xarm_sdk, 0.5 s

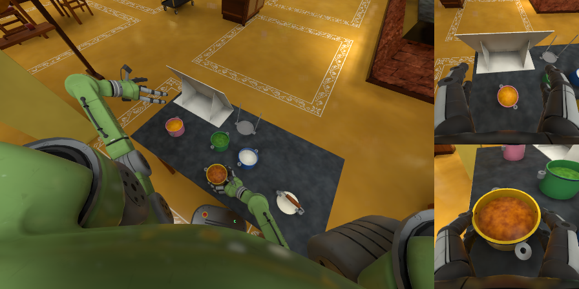R 315 47 842, 47 73 -50, 84 -54 0, 102, tips 18 -60 148, 18 58 147, -18 56 147, -18 -57 147. L 571 407 1135, 71 -41 -57, -50 -86 0, 126, tips 18 74 147, 18 -74 147, -18 -74 147, -18 74 147. Base. Camera 96 14 1602, 47 9 -88, 19 -98 0
right.set_servo_cartesian([314.6, 46.6, 841.9, 179.7, -59.8, 57.5])
right.set_gripper_position(688)
right.move_thumb(18.4, -59.6, 147.9)
right.move_index(18.4, 58.4, 147.5)
right.move_middle(-18.4, 55.5, 147.1)
right.move_ring(-18.4, -56.9, 147.1)
left.set_servo_cartesian([570.9, 406.7, 1135.2, 179.7, -54.9, -30.0])
left.set_gripper_position(850)
left.move_thumb(18.4, 74.0, 146.6)
left.move_index(18.4, -74.0, 146.6)
left.move_middle(-18.4, -74.0, 146.6)
left.move_ring(-18.4, 74.0, 146.6)
base.move(0.0, 0.0, 0.0)

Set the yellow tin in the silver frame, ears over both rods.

right.set_servo_cartesian([375.4, 27.2, 910.8, 179.4, -60.2, 55.8])
right.set_gripper_position(587)
right.move_thumb(18.4, -21.0, 145.7)
right.move_index(18.4, -2.1, 136.0)
right.move_middle(-18.4, -0.5, 136.1)
right.move_ring(-18.4, 1.7, 135.7)
left.set_servo_cartesian([571.0, 407.1, 1135.1, 179.8, -54.9, -30.0])
left.move_index(18.4, -74.1, 146.5)
left.move_middle(-18.4, -74.1, 146.5)
left.move_ring(-18.4, 74.1, 146.5)
base.move(0.0, 0.1, 0.0)
